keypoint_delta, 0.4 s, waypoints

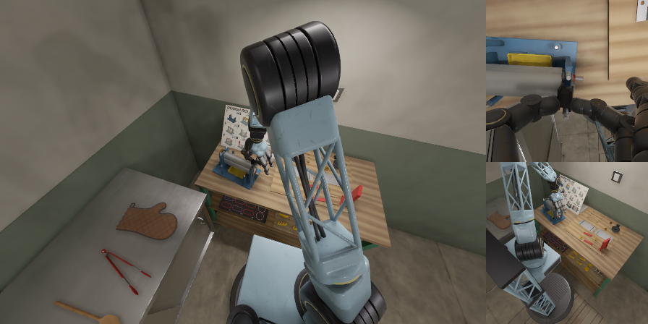R 73 726 574, 0 100 1, 88 0 -48, 14, tips 0 -22 158, 30 95 176, 0 15 160, -30 95 176. Base. Head 17 52. Camera 1774, 1 79 62, 100 -1 0

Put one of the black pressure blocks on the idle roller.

R512502491490496508467500521t500506497i500501500m500490495r500500500 B500500500 E499500
